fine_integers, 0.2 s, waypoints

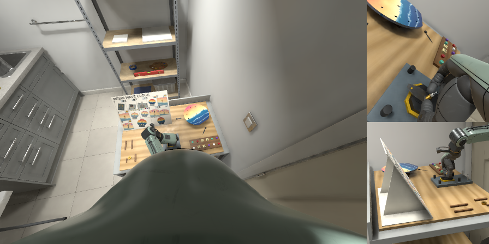R 487 78 46, 0 0 -100, 11 -99 0, 6, tips 22 38 128, 24 72 130, 8 53 81, -14 50 71. Base. Camera 99 -3 968, 53 -2 -85, -4 -100 0
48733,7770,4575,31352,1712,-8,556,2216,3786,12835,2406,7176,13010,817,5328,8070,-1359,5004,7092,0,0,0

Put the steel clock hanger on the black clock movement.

48790,7806,4548,31346,1727,-12,671,2220,3685,12837,2406,7276,13009,818,5330,8086,-1364,5088,7032,-1,0,2
